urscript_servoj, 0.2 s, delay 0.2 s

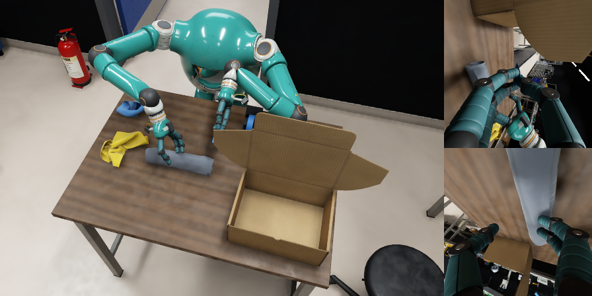R joints 124 59 -81 98 -89 55 75, 613 -14 84, 37 43 -82, -93 17 -33, 65, tips 0 -41 146, 12 40 146, -12 40 147. L joints 93 55 -35 144 -151 115 69, 524 137 194, 93 0 -38, 38 -6 92, 0, tips 0 2 145, 12 -6 147, -12 -2 146. Torso joints 352. Base. Camera 1329 351 1184, -58 -14 -80, -25 97 1
servoj([2.1569, 1.0284, -1.4215, 1.7033, -1.5560, 0.9554, 1.3068]) # right
rq_move(124) # right
set_thumb([0.000, -0.041, 0.146]) # right
set_index([0.012, 0.040, 0.146]) # right
set_middle([-0.012, 0.040, 0.147]) # right
servoj([1.6185, 0.9541, -0.6078, 2.5111, -2.6383, 2.0097, 1.2077]) # left
rq_move(255) # left
set_thumb([0.000, 0.002, 0.145]) # left
set_index([0.012, -0.006, 0.147]) # left
set_middle([-0.012, -0.002, 0.146]) # left
set_torso([0.352])
set_base([0.000, 0.000, 0.0000])

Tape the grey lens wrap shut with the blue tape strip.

servoj([2.1500, 1.0025, -1.4153, 1.6344, -1.5383, 0.9592, 1.2545]) # right
rq_move(125) # right
set_thumb([0.000, -0.042, 0.146]) # right
set_index([0.012, 0.041, 0.146]) # right
servoj([1.6187, 0.9540, -0.6077, 2.5103, -2.6381, 2.0094, 1.2074]) # left
set_thumb([0.000, -0.012, 0.138]) # left
set_index([0.012, 0.007, 0.142]) # left
set_middle([-0.012, 0.007, 0.142]) # left
